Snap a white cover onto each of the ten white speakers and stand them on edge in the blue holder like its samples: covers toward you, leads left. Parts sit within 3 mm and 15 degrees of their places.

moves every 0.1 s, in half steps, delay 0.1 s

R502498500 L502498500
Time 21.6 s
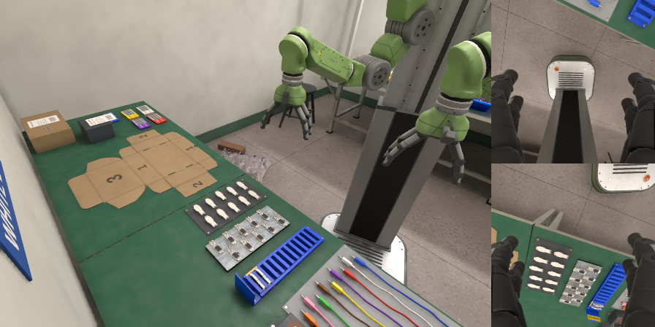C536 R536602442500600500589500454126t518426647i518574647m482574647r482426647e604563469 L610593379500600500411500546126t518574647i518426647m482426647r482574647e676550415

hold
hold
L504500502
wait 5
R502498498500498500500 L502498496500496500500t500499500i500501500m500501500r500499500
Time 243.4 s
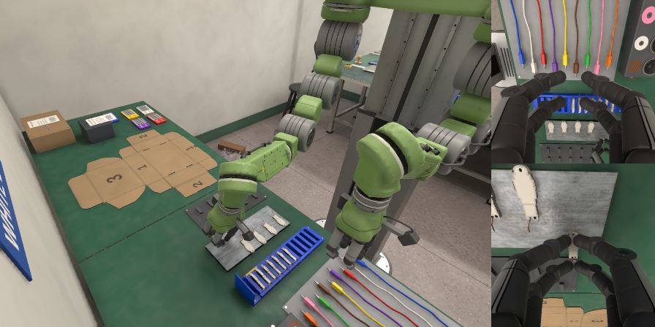C536 R485647370481596520428500430014t518484646i518514646m482514646r482486646e540594422 L557617333500600500425500433017t519517646i518484646m482483647r482517646e614579379

R474504531
R481504526r500499500
R486502518
R493500511t500501500i500499500m500499500r500501500
hold
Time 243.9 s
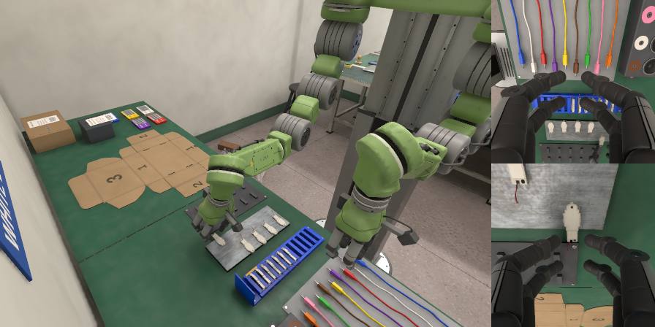C536 R480648376481596520428500430026t518479646i518521647m482521647r482479647e538596425 L557617333500600500425500433017t519517646i518484646m482483647r482517646e614579379

hold
hold
R502508502
R502516502500502500500
R502518502
R502512502
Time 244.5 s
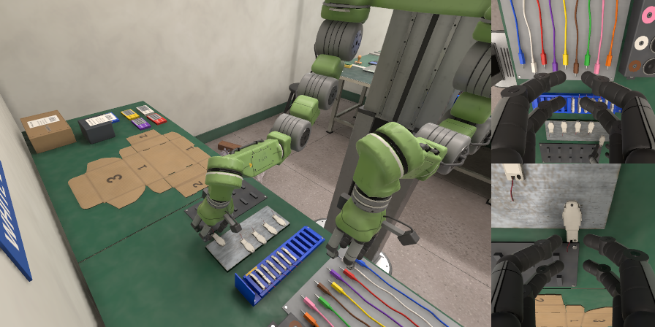C536 R479650376481596520428500431024t518480646i518520647m482520647r482480647e538596425 L557617333500600500425500433017t519517646i518484646m482483647r482517646e614579379

R502506502
R502502502t500502500i500497500m500497500r500503500
R502500502498502500500t500505500i500495500m500495500r500505500
Ri500495500m500495500r500505500
R502498502500500500500t500505500i500494500m500495500r500505500
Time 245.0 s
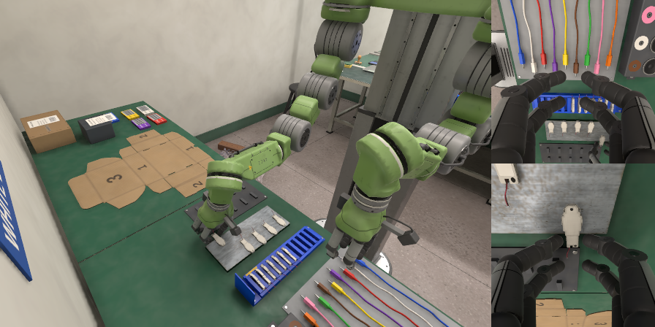C536 R479652376481596520427500431020t518482646i518518647m482518647r482482647e538597425 L557617333500600500425500433017t519517646i518484646m482483647r482517646e614579379

R502498502t500501500i500498500m500499500r500501500
Rt500504499i500493498m500494498r500506498
Rt500506497i500490495m500491496r500509496
Rt500505498i500492497m500493497r500507497
Rt500505498
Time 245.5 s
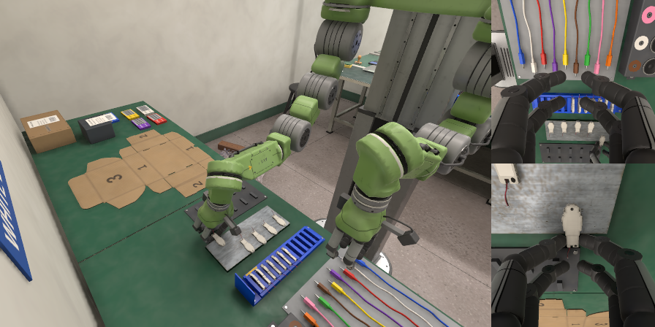C536 R479652376481596520427500431012t518486646i518514646m482511645r482489645e538597425 L557617333500600500425500433017t519517646i518484646m482483647r482517646e614579379

Rm500499500
Rr500501500
hold
hold
R502492502
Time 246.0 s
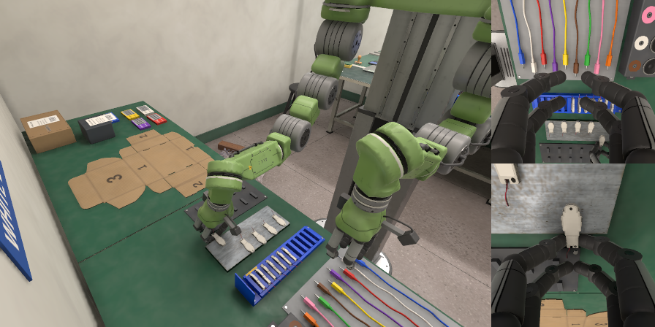C536 R479652376481596520427500431011t518486646i518513646m482507644r482493644e538597425 L557617333500600500425500433017t519517646i518484646m482483647r482517646e614579379

R504482501500496500500
R512468498502480498500
R523458493505458495500
R536460487507434491500t500506498i500493497m500498499r500502499
R545466482509416491500t500507498i500491497m500497499r500503499
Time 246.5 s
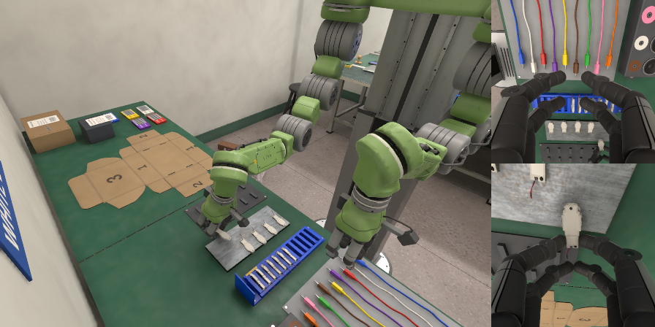C536 R483645375480596518443503418011t518486646i518513646m482507644r482493644e540597426 L557617333500600500425500433017t519517646i518484646m482483647r482517646e614579379

R549474480511408491500t500508497i500489496m500495498r500505498
R551478478511406493500t500509497i500488496m500494498r500506498
R551482480508406501500t500510496i500486495m500493497r500507497
R551484480503406508500t500511495i500485494m500491496r500509496
R551488482501406510500
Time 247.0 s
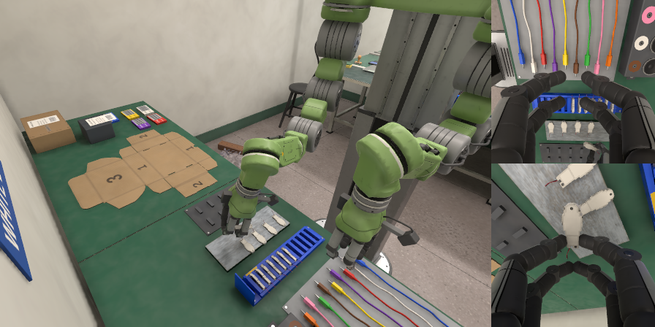C536 R495639369472596505524512404010t518487646i518513646m482506644r482494644e549600429 L557617333500600500425500433017t519517646i518484646m482483647r482517646e614579379

R549488482500406514500
R549490482501410524500t500510496
R551492482500414534500
R551494482497416542500
R551494482494418548500
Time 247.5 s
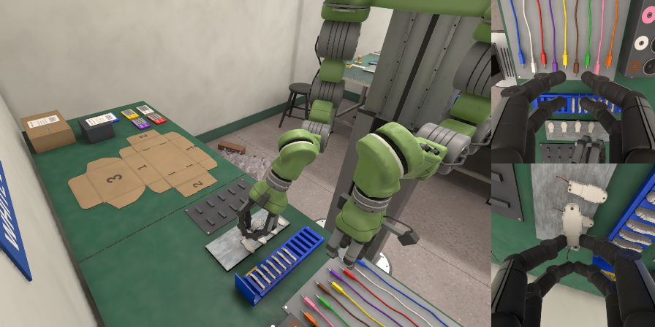C536 R508636363459588477583526452009t518487646i518513646m482506644r482494644e561609442 L557617333500600500425500433017t519517646i518484646m482483647r482517646e614579379

R550496484495422552500
R550496484495428556500 L497498508
R549500482495438568500 L479492525
R549500482492448578500 L458484547498500498500
R549500482489452581500 L435476564499500494500
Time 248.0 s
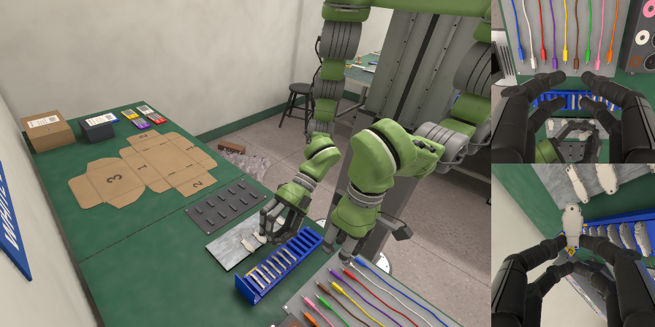C536 R521635357445560442571570505009t518487646i518513646m482506644r482494644e572618463 L554616337501600500426500433017t519517646i518484646m482483647r482517646e613579379

R547502482490454579500 L420470574499502490500
R538504485491462565500 L410470575500502486500
R530504490494472548500 L404476572500502484500
R515502496497484526500 L400490568499500480500
R506500499497494510500t500508497i500487495m500494498r500506498 L403508562499500478500
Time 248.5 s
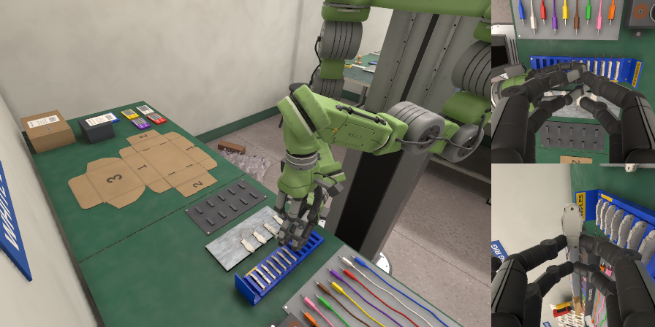C536 R531634353445522420518597514009t518487646i518513646m482506644r482494644e576622479 L531610355514599499425510434017t519517646i518484646m482483647r482517646e596568381

R502500500498498502500t500507497i500489495m500496498r500504498 L417542550499502480500
Rt500504499i500494498m500501500r500499500 L439574536500502484500
L467580520e453538504
Re500502498 L489566507500500500500e484538500
Rm500499500r500501500 L500538500e498528500
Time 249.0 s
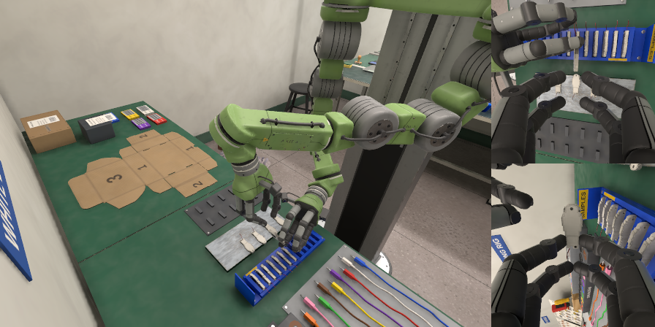C536 R531634353445520419516598514011t518486646i518513646m482507644r482493644e576622480 L514624365530595499427522435017t519517646i518484646m482483647r482517646e572566383

Le500514498
L504502499500500502500
hold
hold
L502498500
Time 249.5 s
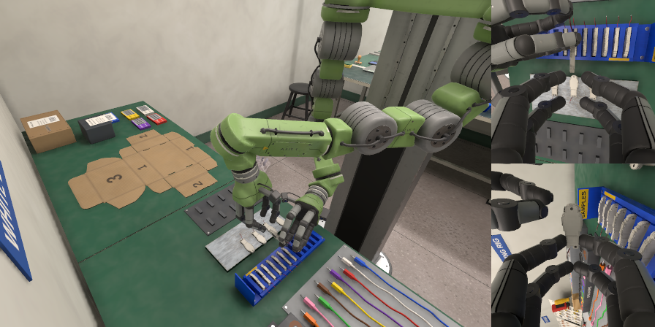C536 R531634352445520419516598514011t518486646i518513646m482507644r482493644e576622480 L514627365529596498427521435017t519517646i518484646m482483647r482517646e572569383

hold
R502500498
hold
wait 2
L508514499
L514528498
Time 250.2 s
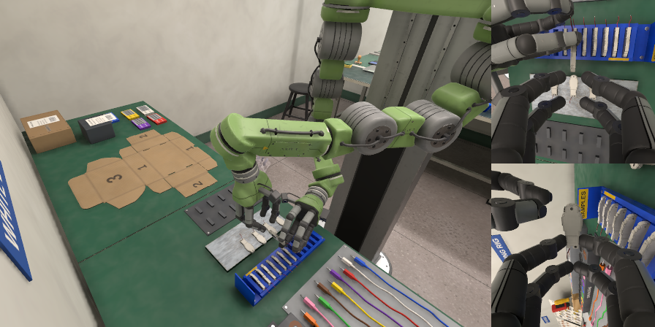C536 R531634352445520419516598514011t518486646i518513646m482507644r482493644e576622480 L514627365529596498427521435017t519517646i518484646m482483647r482517646e572569383

L514528498
L510520499e508510499
L508512499
L506506499t500498500i500502500m500503500r500498500
L504502501t500496500i500504500m500505500r500495500
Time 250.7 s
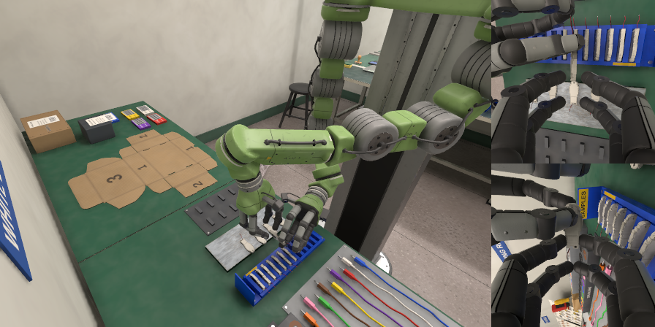C536 R531634352445520419516598514011t518486646i518513646m482507644r482493644e576622480 L517633364529596498427521435017t519516646i518484646m482483647r482516646e574574383

Li500504500m500505500
Lt500496500i500504500m500505500r500495500
Lt500496500i500504500m500505500r500495500
Lt500496500i500504500m500505500r500495500
Lt500496500i500505500m500505500r500495500
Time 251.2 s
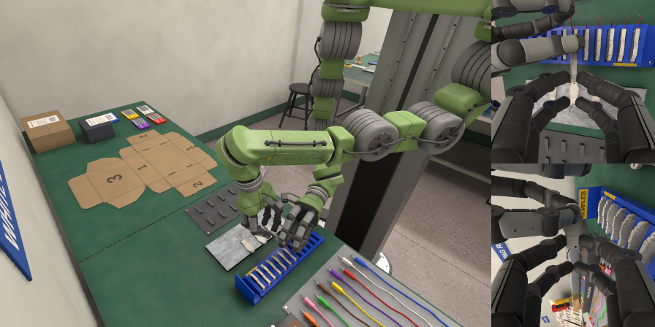C536 R531634352445520419516598514011t518486646i518513646m482507644r482493644e576622480 L517634364529596498427521435006t519511646i518489646m482490647r482510647e574574383

Lt500498500i500505500m500505500r500495500
Lt500498499i500504498m500504498r500497498
Lt500494497i500509495m500508495r500492496
Rt500504499i500495499 Lt500490495i500514492m500514492r500487492
Rt500501500i500498500m500499500r500501500 Lt500489495i500515493m500515493r500486493
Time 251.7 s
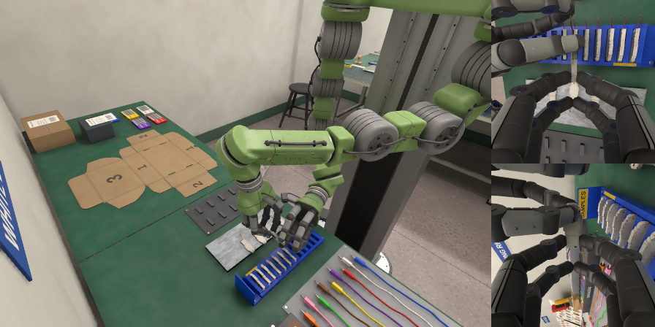C536 R531634352445520419516598514011t518486647i518514647m482507644r482493644e576622480 L517634364529596498427521435001t519509646i518492646m482494645r482506646e574574383

Rt500499500i500501500m500501500r500499500 Li500515493m500515493r500485493
Rt500499500m500502500r500498500 Lr500486493
Rt500498499i500502499m500503500r500497500 Lm500514493
Rt500498500i500502500m500503500r500497500
Rt500496500i500504500m500504500r500496500
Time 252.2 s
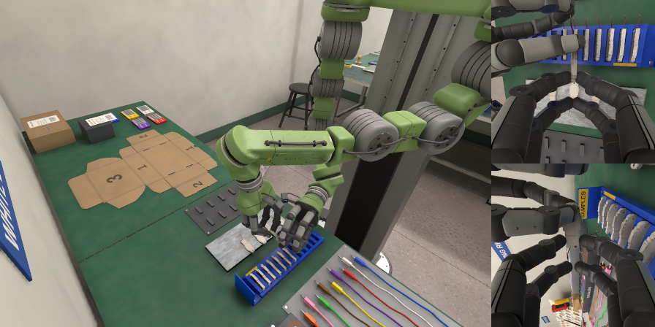C536 R531634352445520419516598514015t518484646i518515646m482509644r482491644e576622480 L517634364529596498427521435001t519509646i518492646m482495646r482506645e574574383

Rt500497500i500503500m500506501r500494501
Rm500506502r500494502
Rm500506502r500494502
hold
hold
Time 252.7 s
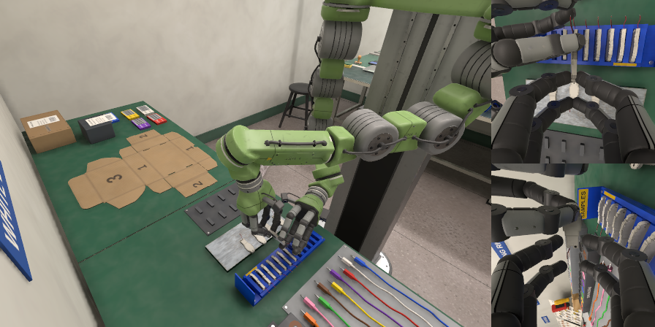C536 R531634352445520419516598514021t518481646i518519646m482517646r482483646e576622480 L517633364529596498427521435001t519509646i518492646m482495646r482506645e574574383

R504498502m500502500r500498500
R511498511
R519498527
R536498551
R545496574
R516494597
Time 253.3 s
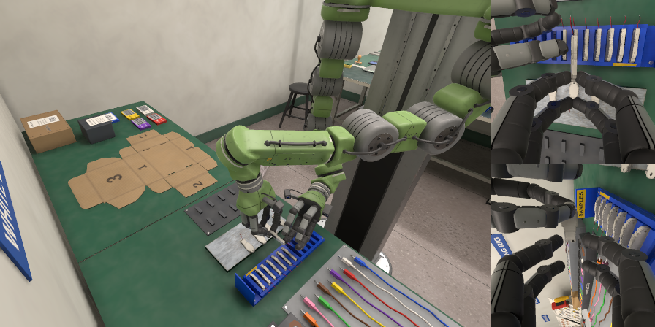C536 R535634358445520419516598514021t518481646i518519646m482519646r482481646e576621486 L517634364529596498427521435001t519509646i518492646m482495646r482506645e574574383

R476492610500502500500
R444490608501510496500
R429488596499522490500 L504500499500500502500
R423488581501540480500 L517502494499498508500
R424490569502558470500 L533506492498498514500
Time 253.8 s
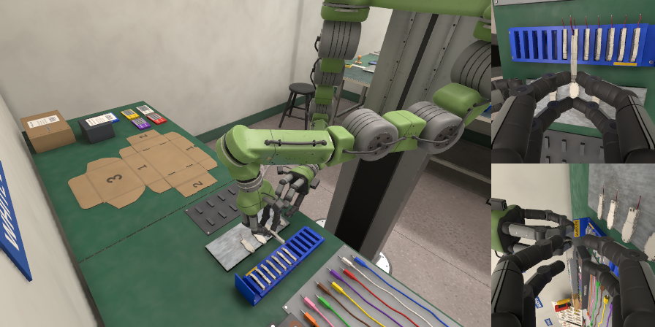C536 R527632384441523423521597513021t518481646i518519646m482519646r482481646e584614507 L517633364528596498427521435001t519509646i518492646m482495646r482506645e574574383

R429488553503570464500 L548514500497500524500
R434488544501574458500 L555520513496500532500
R439490536501568448500 L555526523495500536500
R444492531498562437500 L549530527496500534500
R446492525495560433500 L536532521497500524500
